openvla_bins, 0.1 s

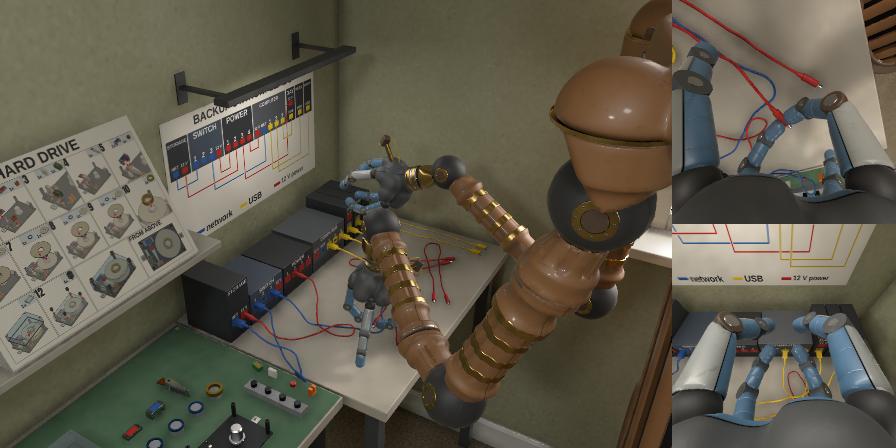R 46 -90 1720, -78 11 62, 61 35 71, 43, tips 0 -31 179, 31 0 179, 0 32 179, -31 0 179. L 91 241 1550, -1 83 56, 95 18 -25, 5, tips 0 12 162, 116 0 177, -1 -12 161, -124 0 174. Base. Camera 1011, 0 -87 -49

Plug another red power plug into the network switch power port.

128 128 128 128 128 128 57 128 128 128 128 128 128 128 128 128 128 128 128 127 127 127 130 128 135 0 128 126 127 129 128 127 128 130 126 127 128 127 128 128 128
